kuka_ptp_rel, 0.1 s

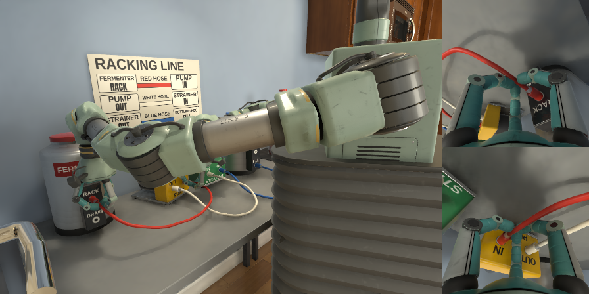R joints 72 32 -84 101 -152 102 133, 546 -148 46, 25 -2 -97, 12 99 0, 3, tips 0 -11 131, 5 7 130, -6 6 131. L joints 74 16 -57 53 102 -122 -63, 656 181 106, 4 -2 -100, 69 72 1, 4, tips 0 12 132, 2 -9 130, -8 -5 131. Torso joints 306. Base. Camera 140 642 410, 33 -91 -24, -94 -33 -4

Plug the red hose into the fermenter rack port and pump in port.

R: PTP_REL {A1 -0.09, A2 -0.05, A3 -0.05, A4 0.16, A5 -0.15, A6 0.03, A7 0.20}
R: GRIP(0.0)
L: PTP_REL {A1 -0.01, A2 0.06, A3 -0.01, A4 0.17, A5 0.07, A6 -0.06, A7 0.13}
L: GRIP(0.0)
